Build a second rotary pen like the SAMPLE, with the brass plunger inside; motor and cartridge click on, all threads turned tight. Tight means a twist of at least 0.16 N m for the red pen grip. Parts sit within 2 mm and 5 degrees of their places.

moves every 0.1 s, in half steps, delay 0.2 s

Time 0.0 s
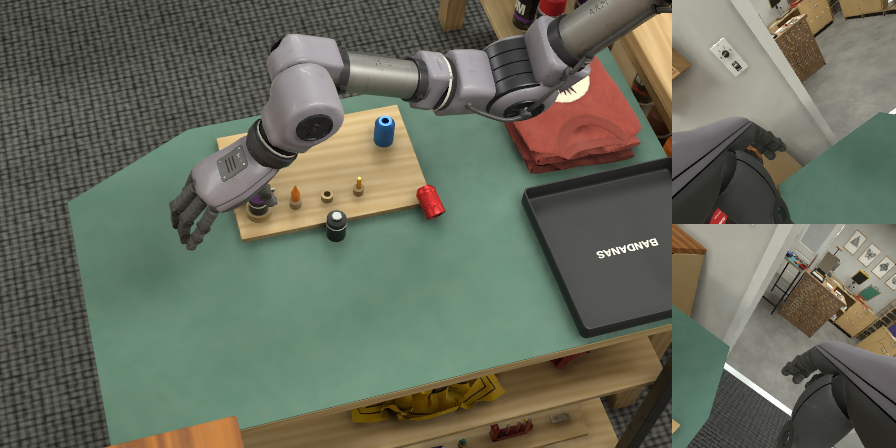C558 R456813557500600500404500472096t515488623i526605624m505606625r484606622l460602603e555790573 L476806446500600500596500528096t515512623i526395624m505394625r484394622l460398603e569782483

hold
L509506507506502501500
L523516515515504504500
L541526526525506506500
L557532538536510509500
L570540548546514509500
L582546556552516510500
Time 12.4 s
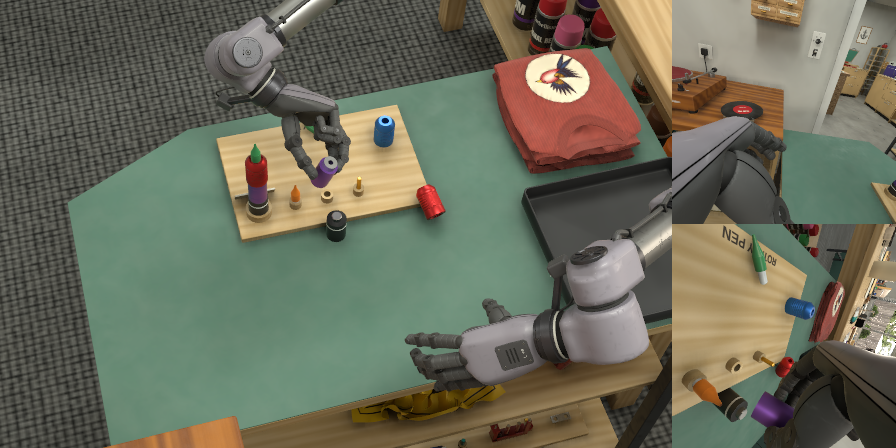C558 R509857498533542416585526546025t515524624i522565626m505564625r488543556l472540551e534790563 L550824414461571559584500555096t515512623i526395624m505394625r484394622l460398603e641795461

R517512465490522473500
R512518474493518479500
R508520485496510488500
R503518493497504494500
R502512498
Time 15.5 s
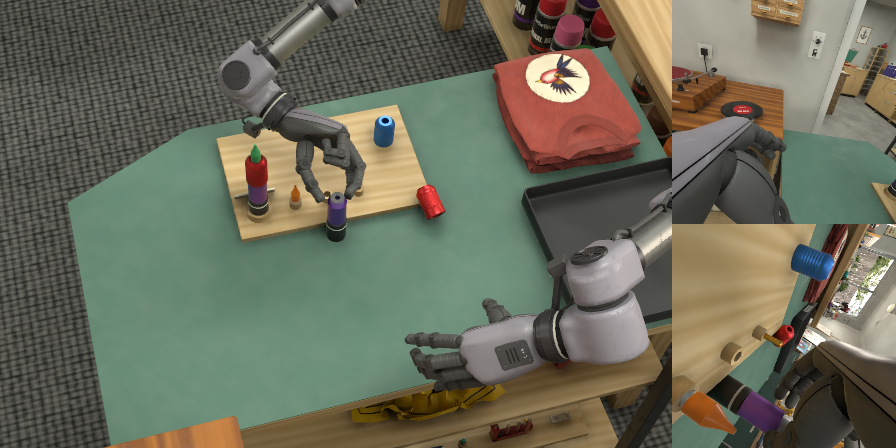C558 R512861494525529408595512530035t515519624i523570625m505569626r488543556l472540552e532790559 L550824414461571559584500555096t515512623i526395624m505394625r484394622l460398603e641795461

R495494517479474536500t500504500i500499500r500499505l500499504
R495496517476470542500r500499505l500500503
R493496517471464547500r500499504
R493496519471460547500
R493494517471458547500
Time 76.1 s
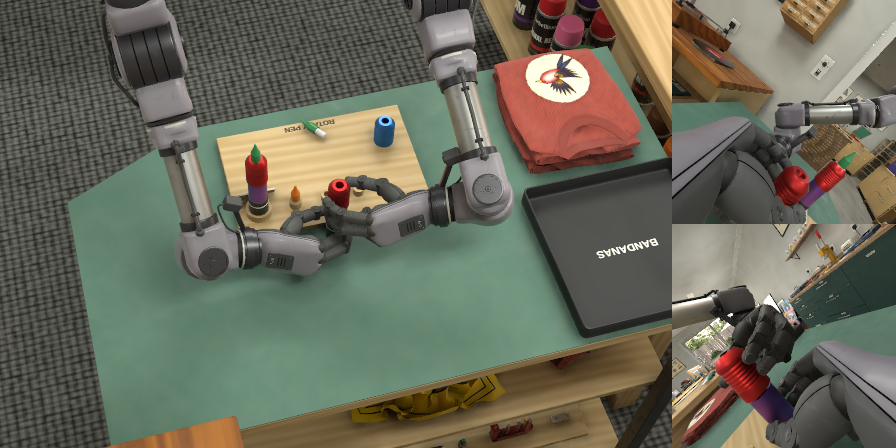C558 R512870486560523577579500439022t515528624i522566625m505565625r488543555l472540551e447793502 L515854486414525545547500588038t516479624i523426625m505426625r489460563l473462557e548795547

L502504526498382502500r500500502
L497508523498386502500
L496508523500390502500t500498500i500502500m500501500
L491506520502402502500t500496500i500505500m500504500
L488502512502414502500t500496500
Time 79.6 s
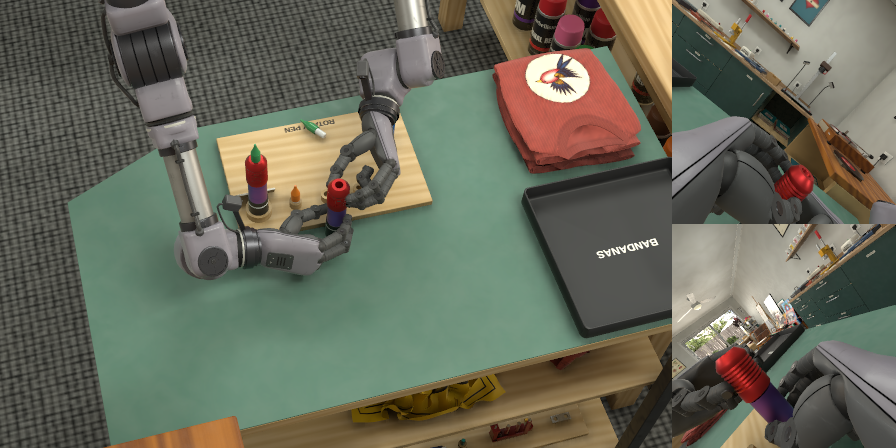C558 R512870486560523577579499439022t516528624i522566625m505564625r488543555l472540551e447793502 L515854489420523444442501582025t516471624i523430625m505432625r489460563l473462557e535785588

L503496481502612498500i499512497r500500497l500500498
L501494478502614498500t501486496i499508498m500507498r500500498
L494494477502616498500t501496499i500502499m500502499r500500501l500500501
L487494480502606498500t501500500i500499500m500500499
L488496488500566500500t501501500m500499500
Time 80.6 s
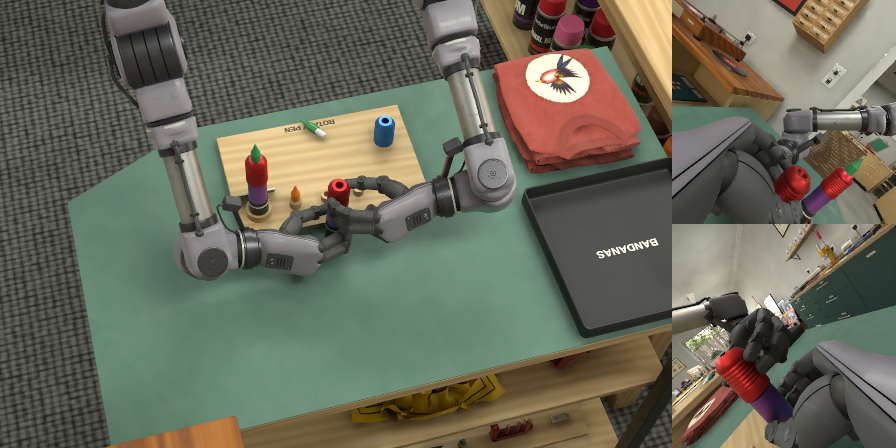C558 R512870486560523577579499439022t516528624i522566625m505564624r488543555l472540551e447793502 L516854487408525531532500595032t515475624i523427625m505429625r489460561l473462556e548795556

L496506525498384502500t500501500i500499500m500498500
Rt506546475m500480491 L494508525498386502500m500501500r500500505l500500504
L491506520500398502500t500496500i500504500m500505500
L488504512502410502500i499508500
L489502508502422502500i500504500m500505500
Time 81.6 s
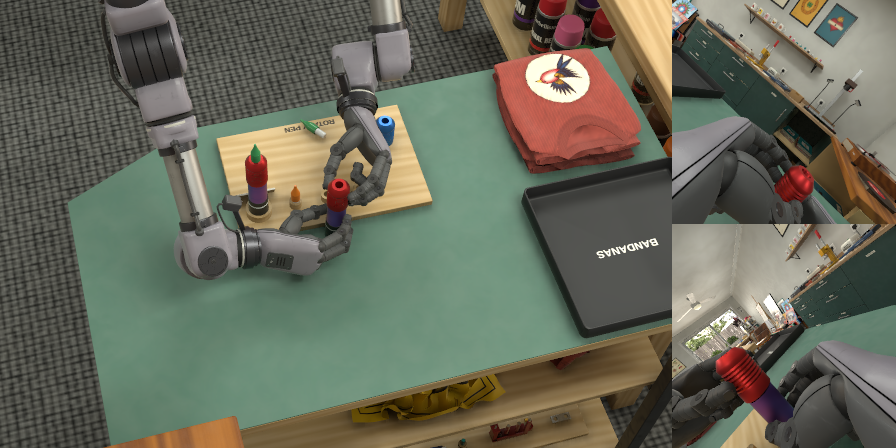C558 R512870486560523577579500439022t516528624i522566625m505565625r488543555l472540551e447793502 L514854489441524423420500561027t515472624i523429625m505431625r489460565l473462558e525782590

L514504488502594500500t502480494i499513497m500510497r500500497l500500498
L508500485502604498500l500500498
L505496481502608498500r500500497l500500498
L503492479502614498500t501485496i499509498m500508498
L494496477502616498500t501495499i500503499m500503499r500500501l500500501
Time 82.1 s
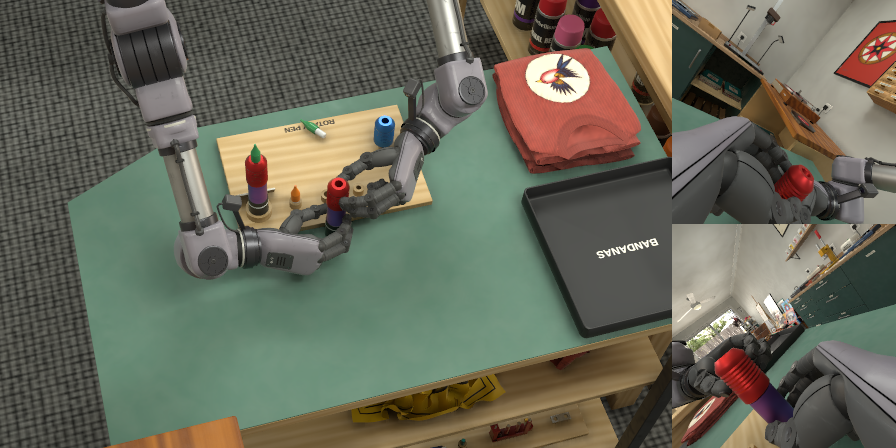C558 R512870487560523577579499439022t515527624i522565625m505565625r488543555l472540551e446793502 L516854488403524493493501600025t514471624i523430625m505432625r489460561l473462555e546791574

L484500478502610500500t502500500i500499500m500500499
L486500486502572500500t502501500m500500499
L491498497500532500500i500499500m500499500
L497500509t501500500i500499500m500499500
Lt501502500i500497500m500497501
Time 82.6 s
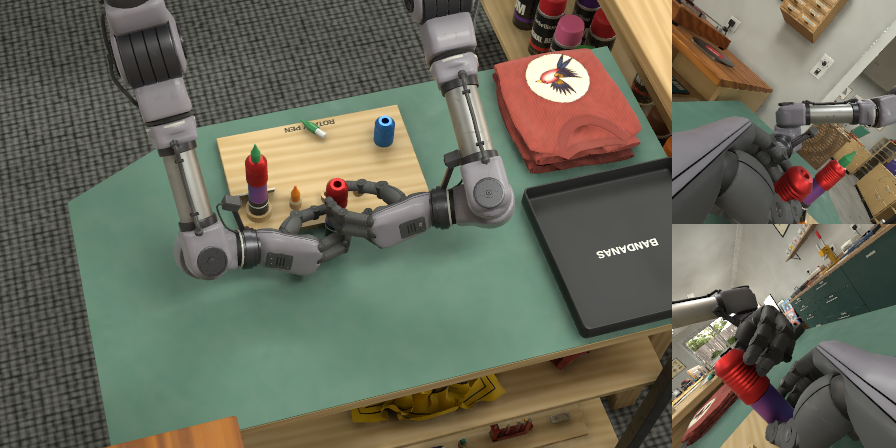C558 R512870486560523577579499439022t515527624i522565625m505565624r488543555l472540551e447793502 L515854486423524559561499579029t515473624i523428625m505431624r489460562l473462556e547795536

Lt501504500i500496500m500496500
Lm500496500
Lt500502500i500499500m500497500
L500498502500482500500i500501500m500499500
L506496511500440500500t499503500i500502500m500501500r500500502l500500502
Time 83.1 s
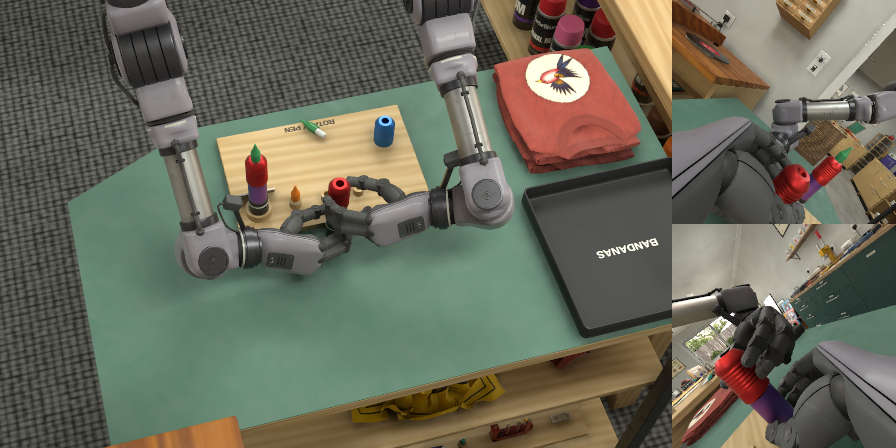C558 R512870486560523577579499439022t515528624i522566625m505565625r488543555l472540551e447793502 L515854487424524560561500579037t516477624i523424625m505425625r489460562l473462556e547795536

L510496525500402500500r500500503l500500503
L507500533498384502500m500501500r500500503
L500504526498380502500t500502500r500500502
L497506523498386502500r500500502l500500501
L494508523500390502500t500499500i500502500m500499500
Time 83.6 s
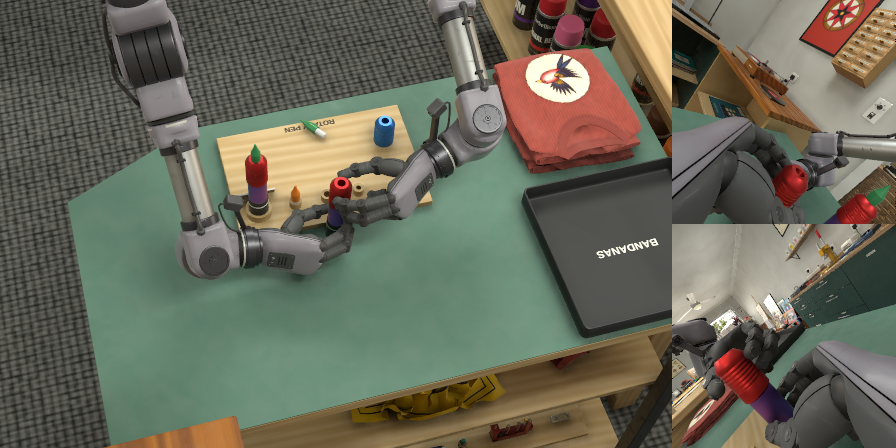C558 R512870486560523577579500439022t516528624i522566625m505565625r488543555l472540551e447793502 L515854488404524489489501599039t515480624i523426625m505426625r489460565l473462559e544790576

L493506517502402502500t500495500i500500501
L488502512502410502500i500499500
L489500508502426500500i500499500
L492500501502458500500t500497500
L497498496500496500500t500501500i500501500
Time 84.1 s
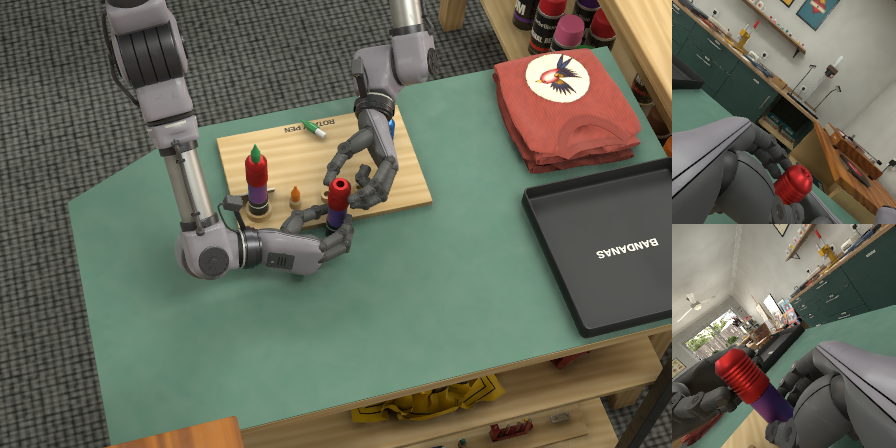C558 R512870486560523577579500439022t515528624i522566625m505565625r488543555l472540551e447793502 L514854489443524421419500559035t515476624i523426625m505425625r489460566l473462559e525782591

L507498493498538500500t500495499i500504499m500503500r500500499l500500499
L515504496498566500500t500500501i500502500m500501501r500501500l500500501
L519506493500584500500t500498500i500505500m500504500r500501500
L514502488502596500500t500503500m500504500l500500501
L507498483502604498500i500501500m500505500r500499500
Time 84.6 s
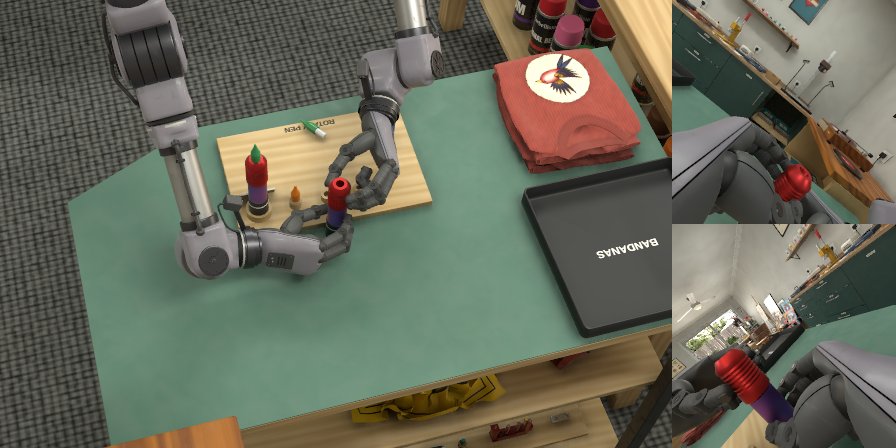C558 R512870487560523577579499439022t515528624i522566625m505565625r488543555l472540551e447793502 L515855489420523445444501583031t515474624i523428625m505427625r489460566l473462560e535785588

L505496479502612498500t500502500i500499500m500505500
L501494478502614498500t500500501i500501500m500501500
L494496477502618498500t500501500i500501500m500499500
L489496481502604500500t500503500i500498500m500496500
L488496490500562500500t500505500i500497500m500495500
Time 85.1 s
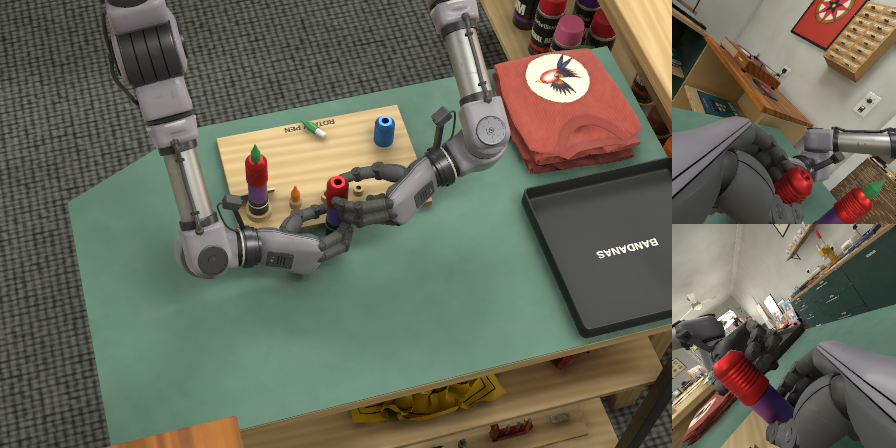C558 R512870487560523577579499439022t515527624i522565625m505565625r488543555l472540551e446793503 L515854487410524536537500593032t515476625i523429626m505430625r489460566l473462560e548795552

L494500501500510500500t500504500
L504502515500450498500
L510498523498406500500
L507498531498384502500
L502504526498382502500
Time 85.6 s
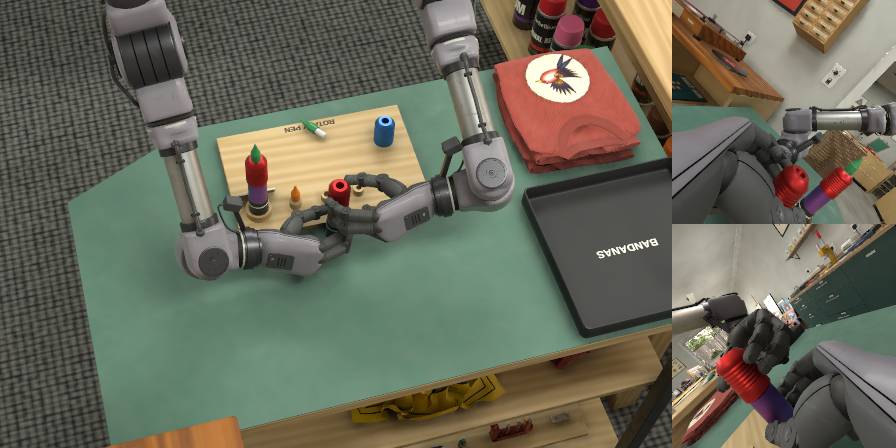C558 R512870486560523577579500439022t516528624i522566625m505565625r488543555l472540551e447793502 L515854487408525530531500595040t515481624i523426626m505425625r489460566l473462560e548795556

L497508523498386502500
L493508521500388502500t500497500i500503500m500502500
L491506520502398502500t500494500i499506500m500505500
L488502512502408502500i500501500
L489500508502422500500t500495500m500505500
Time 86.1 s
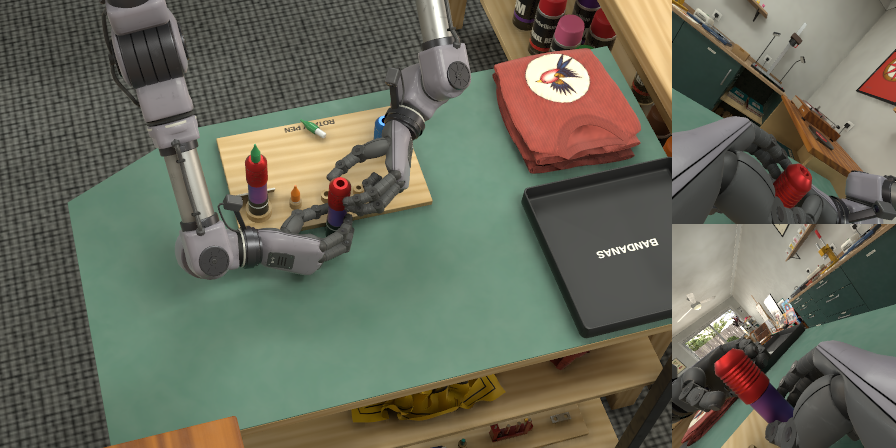C558 R512870487560523577579500439022t515528624i522566625m505565625r488543555l472540551e447793502 L515855489423523441440501580036t515478624i523427626m505427625r489460566l473462560e534784589

L490498504502452500500t501500500i500503500m500501500
L496498499500492500500t501494499i499507499m500503499r500500499l500500499
L507500495498534502500t501486497i499511498m500507498r500500497l500500497
L515506494500566500500t502478493i499513496m500510496
L519506493500582500500i499512497r500500497
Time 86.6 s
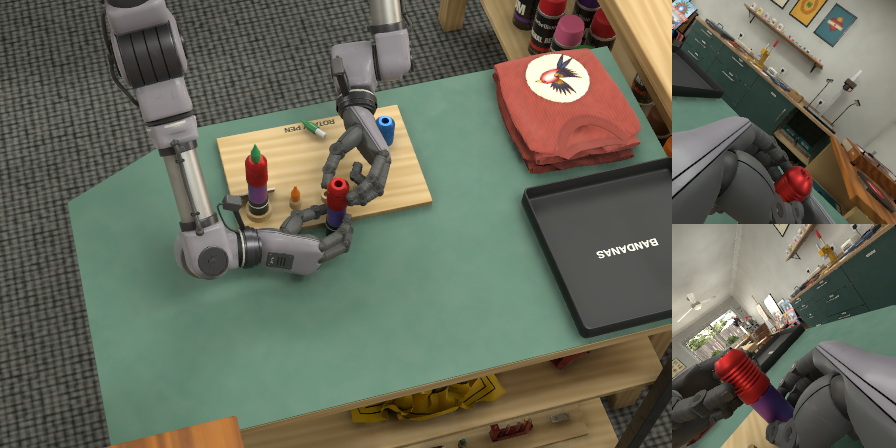C558 R512870487560523577579499439022t515528624i522566625m505565625r488543555l472540551e447793502 L514854489440523423421500562027t515474624i522431626m505431625r489459565l473462559e526782590

L512504488502594500500t502479494i499513497m500510497r500500497l500500498
L506500485502604498500t501479494l500500498
L505496481502610498500r500500497l500500498
L501494480502616498500t501485496i499509498m500507498
L494496477502620498500t501496499i500503499m500502499r500500501l500500501
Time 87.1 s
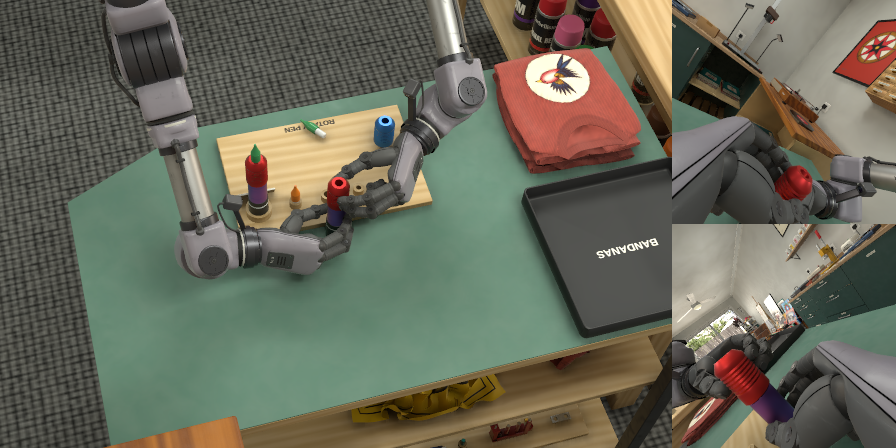C558 R512870487560523577579499439022t515528624i522565625m505565625r488543555l472540551e447793503 L515854488403524493494501600026t515472624i522431626m505432625r489459560l473462555e545791573

L489496480502606500500t501501500i500499500m500500499
L488496488502568500500
L494498501500516500500t501501500i500499500m500499500
L502502516500456500500i500499500
L509498521498410500500t501503500i500497500m500496501
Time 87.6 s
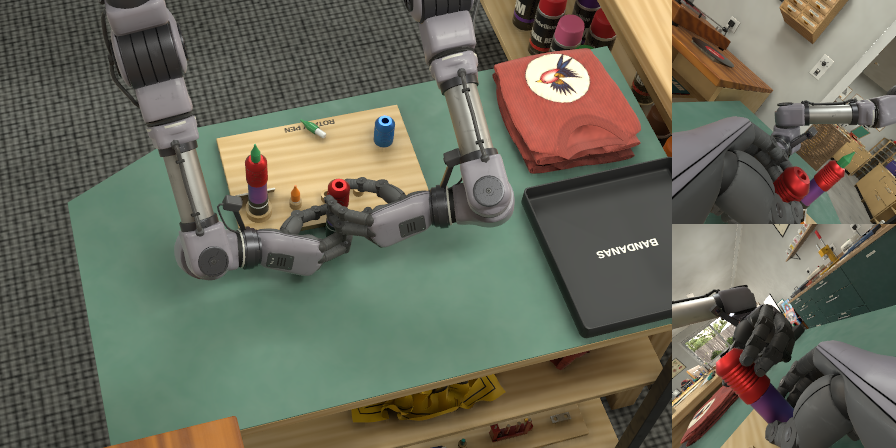C558 R512870486560523577579499439022t515528624i522566625m505565625r488543555l472540551e447793502 L514854486422524557559500581030t515475624i523429626m505430625r489459561l473462556e547795538

L509498529498388500500t500506500i500496500m500495500r500500502l500500501
L502502528498382502500t500505500m500495500r500500503l500500502
L496506523498384502500r500500503l500500502
L494508523500390502500t500498500i500503500m500501500r500500503l500500502
L491506520500398502500t500495500i499506500m500505500
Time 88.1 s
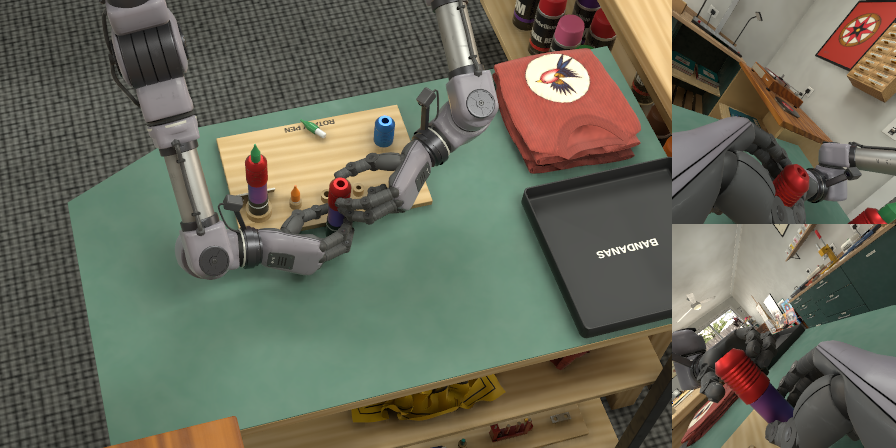C558 R512870486560523577579499439022t515528624i522566625m505565625r488543555l472540551e447793502 L515854489407524474473501596040t515480624i523425626m505424625r489460564l473462558e542788581

L490502512500410502500l500500501
L489500508502422502500t500496500i500500499m500505500
L492498503502450502500t500497500m500505500
L496498499502486500500t499500500i500501500m500502500
L505500495500530500500t500493499i499507500m500503499r500500499l500500499
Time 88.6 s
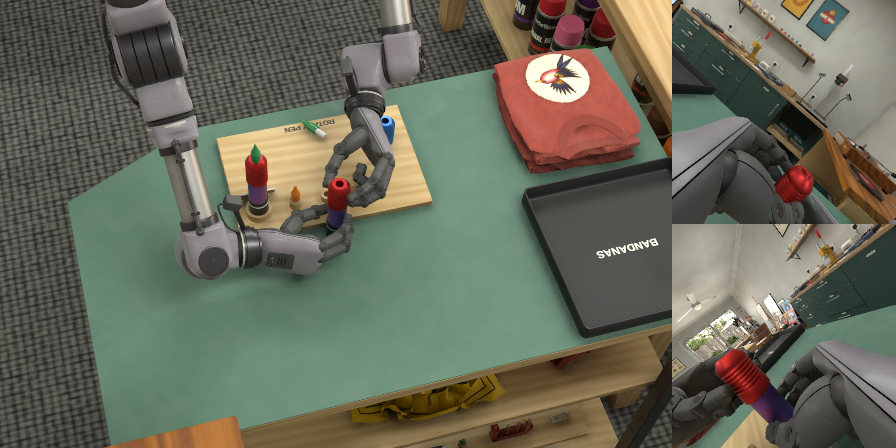C558 R512870487560523577579499439022t515528624i522566625m505565625r488543555l472540551e447793502 L514855489447524419416500555031t515475624i523428625m505430625r489460566l473462559e523782590

L514504496498562500500t501485496i499511498m500506497r500500497l500500497
L519506493500580500500t502478493i499513497m500509496
L512504488502592500500r500500497
L507502483502604498500t501479493i499513497m500510497r500500497l500500498
L507496481502610498500l500500498
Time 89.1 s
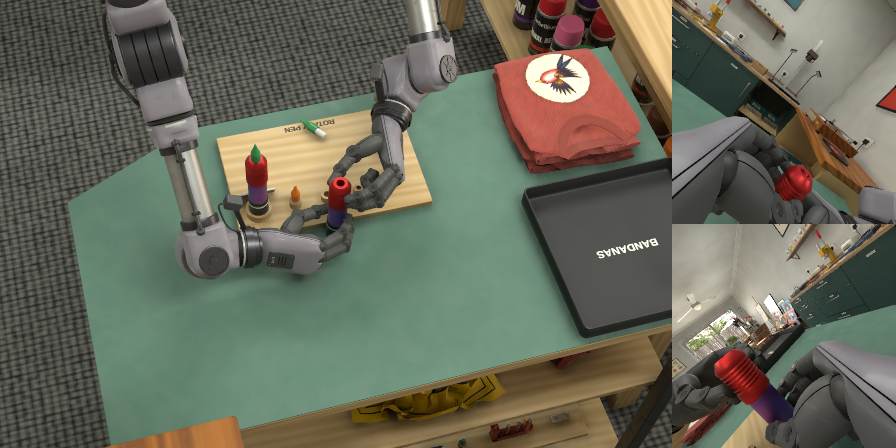C558 R512870487560523577579499439022t515528624i522566625m505565625r488543555l472540551e447793502 L515855489413523457456501590026t515472624i522431625m505431624r489459563l473462557e538786585

L503492479502614498500t501485496i499510498m500508498
L493498479502616498500t501495499i500504499m500503499r500500501l500500501
L484502478502610500500t501500500i500499500m500500499
L486500486502572500500t501501500m500500499
L494498499500532500500i500499500m500499500r500500501
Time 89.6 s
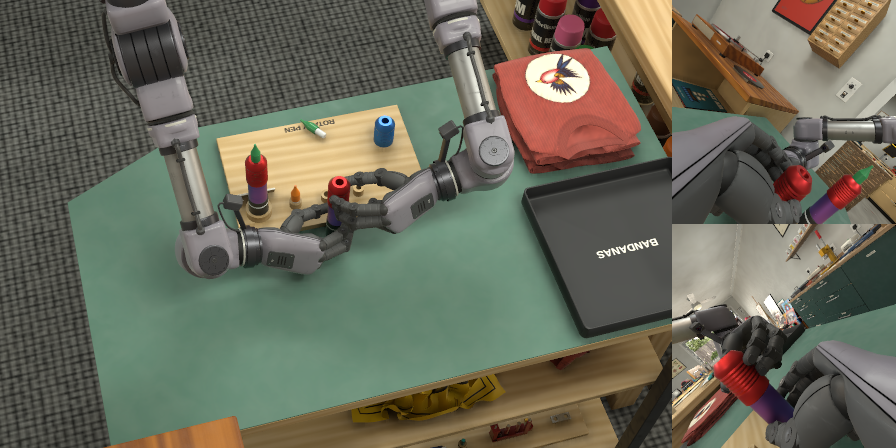C558 R512870487560523577579499439022t515528624i522565625m505565625r488543555l472540551e446793503 L515855487416524549550500587028t515474624i523430625m505431625r489459561l473462556e548795544

Lt501500500i500499500m500499500
L496498503t501502500i500497500m500497500
L496498499t501504500i500496500m500496500
Lt500503500m500496500
Lt500503500i500499500m500498500r500500501l500500501
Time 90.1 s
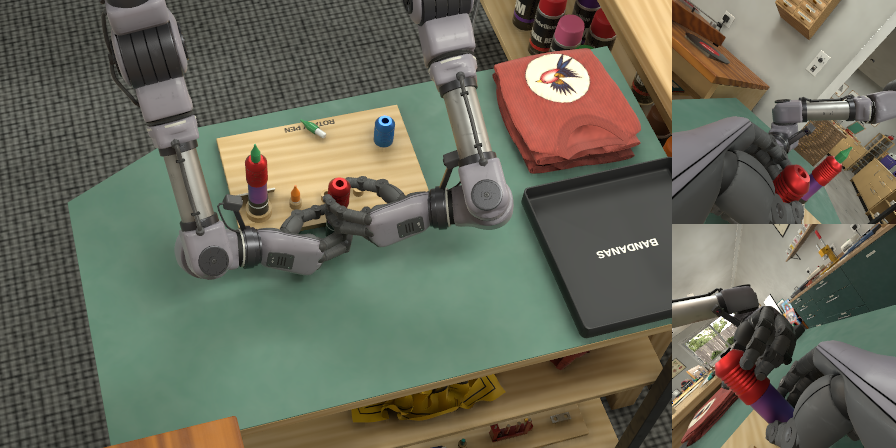C558 R512870486560523577579499439022t515528624i522566625m505565625r488543555l472540551e447793502 L514854487424524560562500579035t515476624i523426626m505427624r489459562l473462556e547795536

L503500504500474500500m500501500r500500502l500500502
L510496511500430500500t500502501i500501500m500501501r500500503l500500502
L512496526500396500500l500500502
L507500529500384502500t500501500
L500504524498384502500l500500501
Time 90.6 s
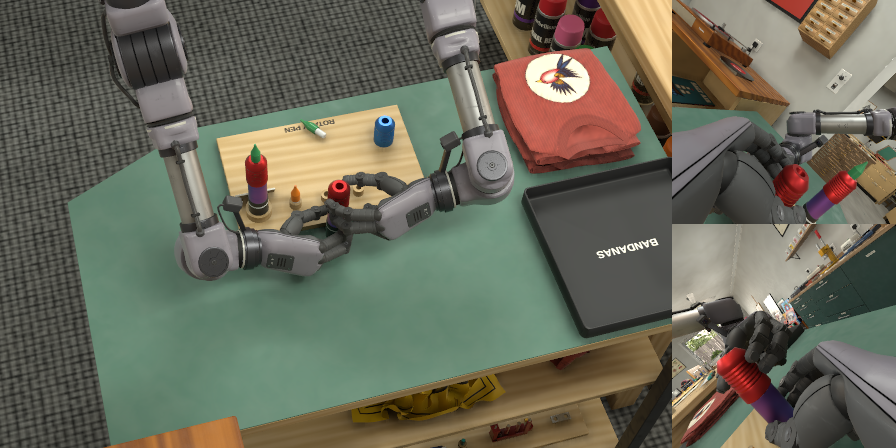C558 R512870487560522577579500439022t515528624i522566625m505565625r488543555l472540551e447793502 L515854487406525524524500597039t515480625i523425626m505426625r489460565l473462558e548794560

L498508525498386502500
L494508523500392502500t500496500i500504500m500503500
L490506516502404502500t500495500i499506500m500505500
L487502510502412502500i499506500m500505500
L491500507502430500500t500496500i500501500m500505500
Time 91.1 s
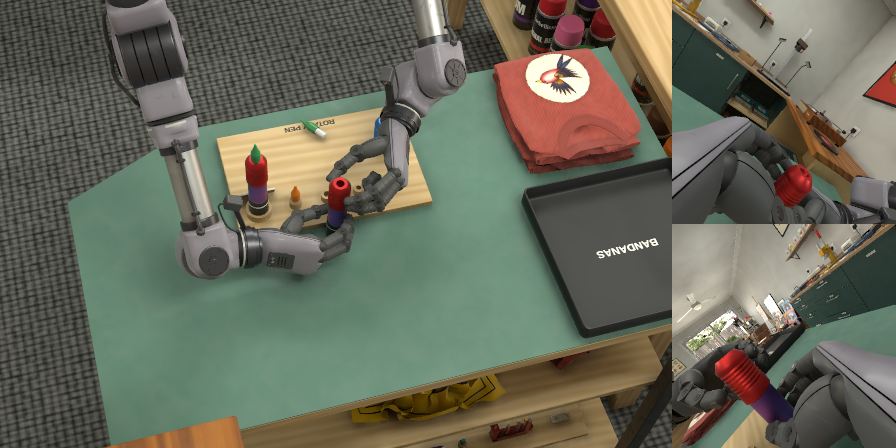C558 R512870487560523577579499439022t515528624i522566625m505565625r488543555l472540551e447793502 L515855489426523438436501577034t515477624i523428626m505428625r489459565l473462559e532784589

L492498501502464500500t500495499i500504499m500502499
L497498496500504500500t501480495i499511497m500508497r500500498l500500498
L507500495498546500500t503469489i499517495m500514494r500500497
L517504493498572500500l500500497
L519504491500586500500i499517495m500515494r500500497
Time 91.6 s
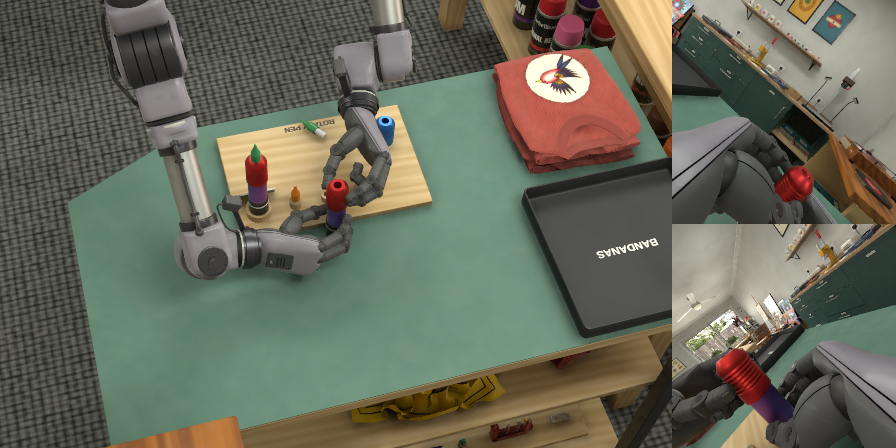C558 R512870486560523577579499439022t515528624i522566625m505565625r488543555l472540551e447793502 L514854489437524426424500565026t515473624i522431625m505432625r489459564l473462558e527783590

L510502486502596500500t503475491i499516495m500513495r500500497l500500498
L505500481502604498500t502480494i499513497m500511497l500500498
L503496479502610498500t502484495i499511497m500508497r500499497l500500498
L499494478502612498500t501491498i500505499m500504499r500500499l500500499
L490496477502616498500t501500500i500499500m500500499r500500501l500500501
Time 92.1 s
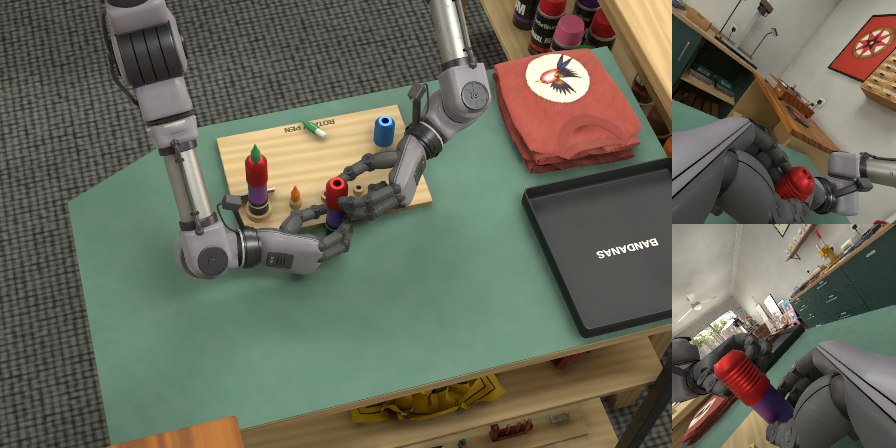C558 R512870487560523577579499439022t515527624i522565625m505565625r488543555l472540551e446793502 L516855488403524499499501600024t514472624i522432625m505433625r488459560l473462555e546792571

L487496484502590500500t501500500
L489496492500548502500t501500500i500499500m500499500
L495500509500490500500t501500500r500500501
L503500518500436500500t501500500i500499500m500498501
L506498527500402500500t501504500i500496500m500495500
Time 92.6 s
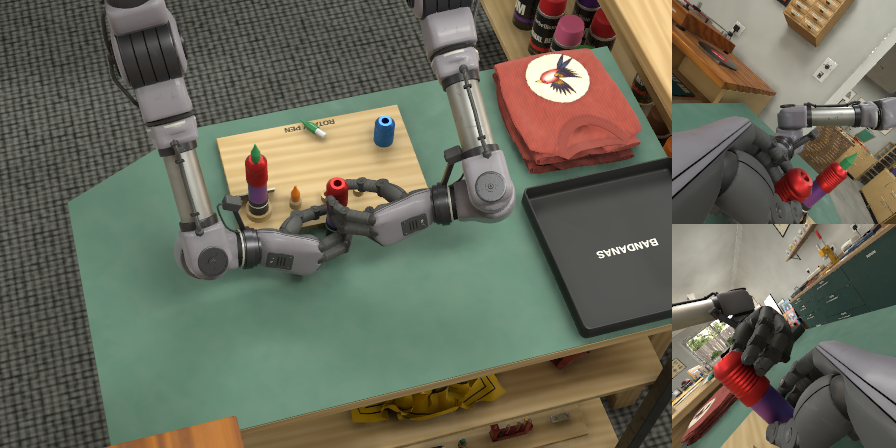C558 R512870486560523577579499439022t514528624i522565625m505565625r488543555l472540551e446793502 L515854486417524550552500586029t514474624i523430625m505431625r489459561l473462555e548795543

L503500530498386502500t501507500i501494500m500494500r500501502l500500502
L500504524498386502500m500494500r500501504l500500503
L496508523498388502500t500503500i500499500m500497500l500500503
L493506521500396502500t500495500i500504500m500503500r500500503l500500502
L491504518502404502500m500505500
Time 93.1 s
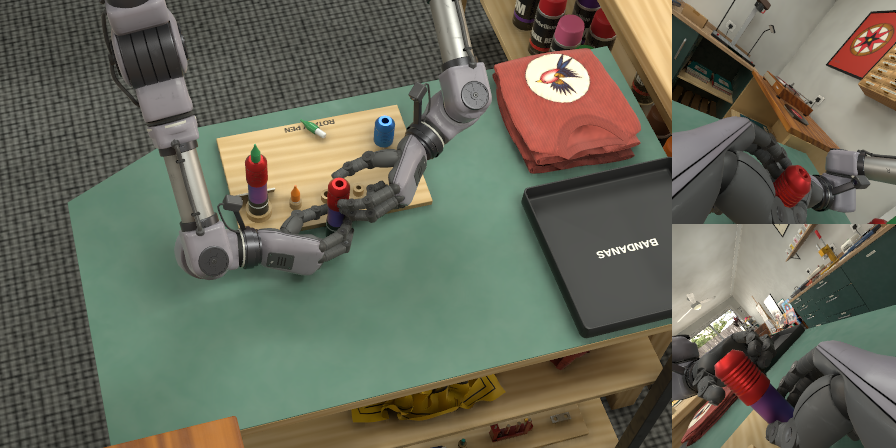C558 R512870486560523577579499439022t515528624i522566625m505565625r488543555l472540551e447793502 L515854488409523465464501593042t515481624i523424625m505424625r489460564l473462558e540787583

L489502510502414500500i500505500l500500501
L491500506502434500500t500496500i500505500m500505500
L492498501502466500500t500497500i500505500m500505500
L502496498500510500500t500501500i500500499m500505500
L512502496498550500500t500500499i500501500m500501500
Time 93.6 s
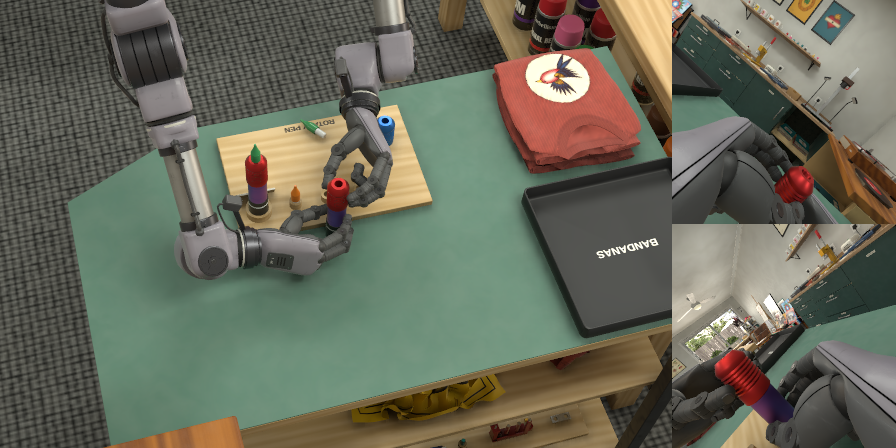C558 R512870486560523577579499439022t515528624i522566625m505565625r488543555l472540551e447793502 L514855489448524418416500554029t515475624i523430626m505431625r489460566l473462560e523782590

L522508497498576500500t502485496i499508498m500506497r500500499l500500499
Rt509546474 L517506489500588500500t503471491i499516497m500513495r500500497l500500497
L503498481502594500500t504462485i498520494m500517493
L495494483504578499500t503464485i498520493r500500497
L496496490504544499500i498522493m500518493r500500497l500500498
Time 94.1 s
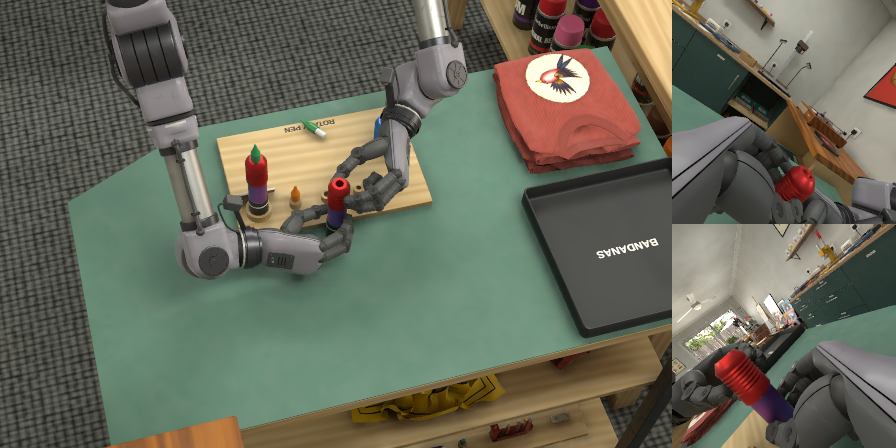C558 R512870486560523577579499439022t515528624i522565625m505565625r488543555l472540551e446793502 L515855488409523465464501593024t515472624i522431626m505433624r489460563l473462557e540788583

Ll500500498
Lt505465484r500500497l500500498
Lt506464484r500499497l500500498
L495496497498520500500
L498494490498564500500r500499498l500499498
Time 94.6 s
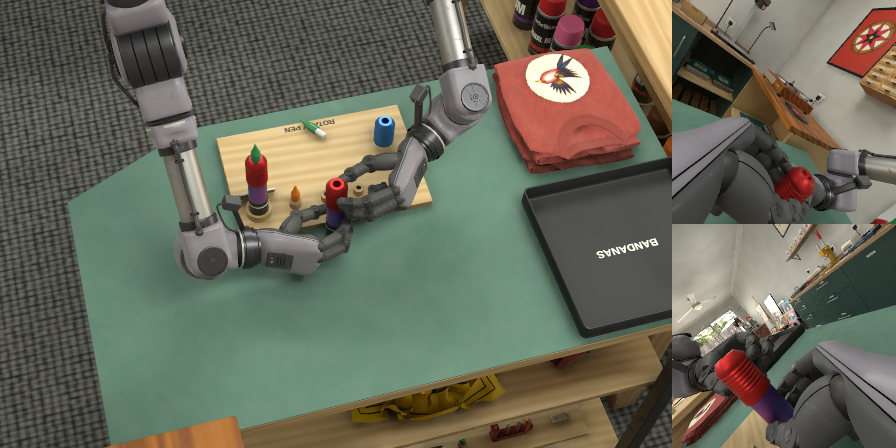C558 R512870486560523577579499439022t515528624i522565625m505565625r488543555l472540551e446793502 L515855488404524483483499598024t514472624i522432626m505434625r489460559l473462554e543790578

L497496480498600500500
L488500476500616500500
L483500480500598502500r500499499l500499498
L487498492500556502500
hold
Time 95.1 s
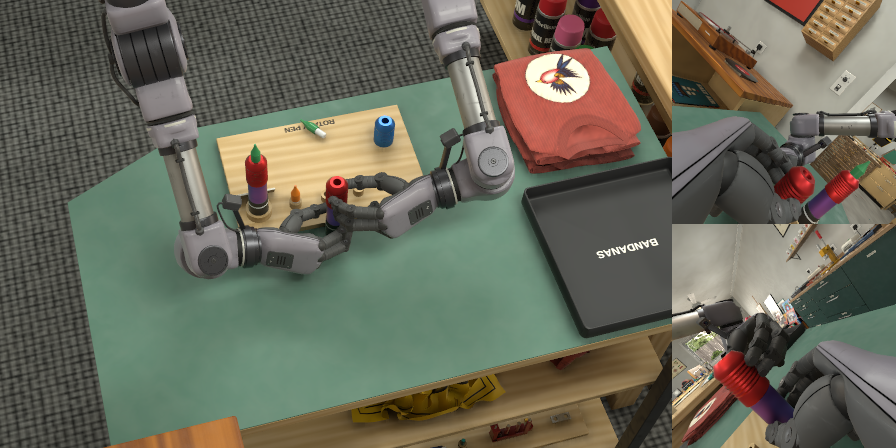C558 R512870487560523577579499439022t515527624i522565624m505564624r488543555l472540551e446793503 L515855486419525553555500584024t514472624i522432626m505434625r488459557l473461552e547795540

L493498509
hold
hold
Rt509548474m500481493 Lt506467486i498519494m500515494r500499499l500499500
L492496503t503484496i499509498m500507498
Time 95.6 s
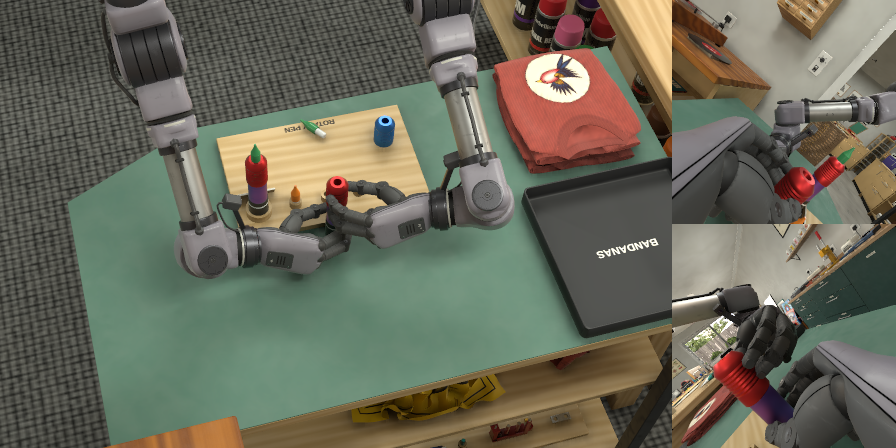C558 R512870487560523577579499438022t515527624i522565624m505564624r488543555l472540551e446793503 L515855486423525559561499579024t514472624i522432626m505434625r488458556l472461551e547795536

L492496503500498502500t500501500i500499500m500501500r500501500l500501500
L495496505500490502500m500499500r500501501l500501500
L498496512498454502500i500499500
L504496524498414502500t501499500i500499500m500499500
L503500534499390504500t501501500i500498500m500499500
L499502531499382504500t501505500i500495500m500495500r500500501l500500501
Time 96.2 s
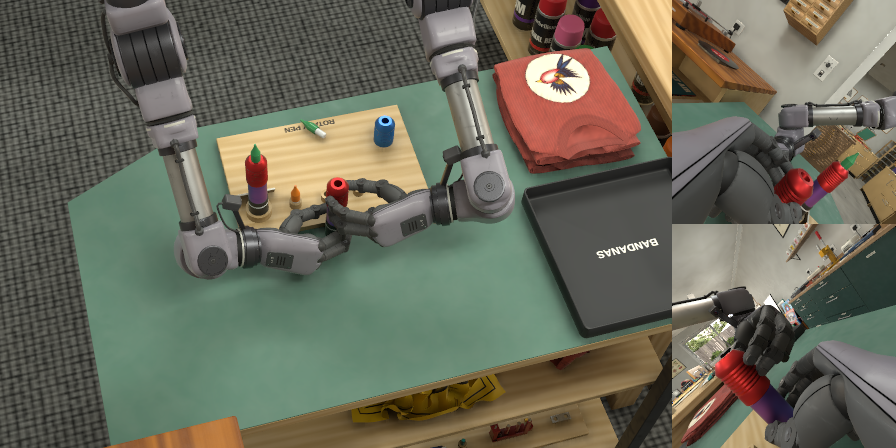C558 R512870486560523577579499439022t516527624i522565625m505564625r488543555l472540551e447793502 L515854486413526542543500590029t513475624i523430626m505431625r488458557l472461551e548795554

L496506525498384502500t501508499i501493499m500492499r500501505l500501504
L494508525500392502500t501499500i500501499m500499500r500502509l501502509
Rt507546474m500480491 L491508520500398502500t501495500i499506499m500499500
L486504516500410502500t501495500i500499500m500499500
L488502512502418502500t500496500i500498500m500498500
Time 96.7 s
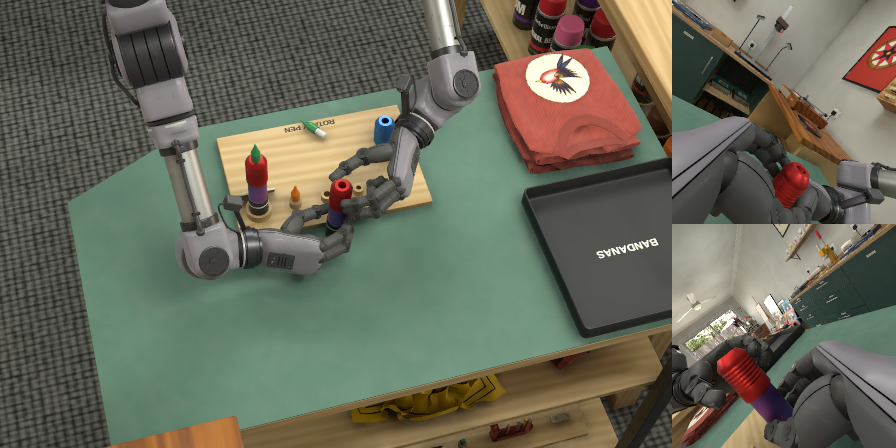C558 R512870486560523577579499439022t517528624i522566625m505564625r488543555l472540551e447793502 L515855489416524451450501587039t514479624i523425625m505425625r489460563l473463557e535785588

L491498506504444499500t500497500
L490496502
L499498496500518500500t500497500
L510504496498554502500t500497500
L517502491498572500500t500497500
